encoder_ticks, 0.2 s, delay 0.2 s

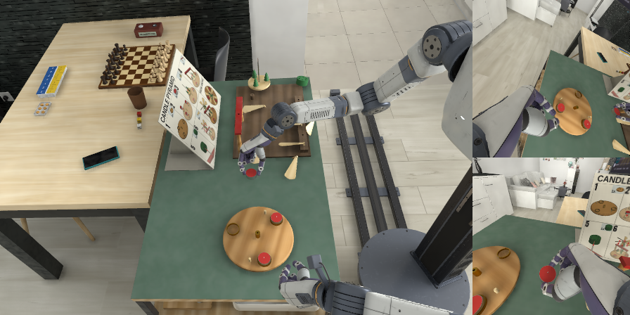R joints 5 28 5 90 39 -51 30, 579 -364 89, 24 47 -85, 89 -45 0, 20, tips 15 23 124, 15 70 125, 6 45 63, -10 43 56, -22 42 50. L joints 77 34 -101 78 109 -28 53, 621 37 194, -28 -77 -57, -91 3 41, 0, tips 15 -37 124, 16 -57 126, 6 -44 74, -10 -40 66, -22 -39 59. Torso joints 800. Base. Camera 810 367 1084, -16 -62 -77, -94 34 -9
2103,2371,2101,3075,2494,1465,2394,20,15,23,124,15,70,125,6,45,63,-10,43,56,-22,42,50,2923,2439,899,2934,3290,1725,2648,0,15,-37,124,16,-57,126,6,-44,74,-10,-40,66,-22,-39,59,800,0,0,2048

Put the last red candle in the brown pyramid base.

2246,2259,2010,2964,2351,1472,2450,5,16,38,120,17,56,121,6,45,62,-10,43,56,-22,41,51,2922,2440,899,2934,3290,1725,2647,0,15,-37,124,16,-57,126,6,-43,73,-10,-40,65,-21,-39,59,800,0,0,2048
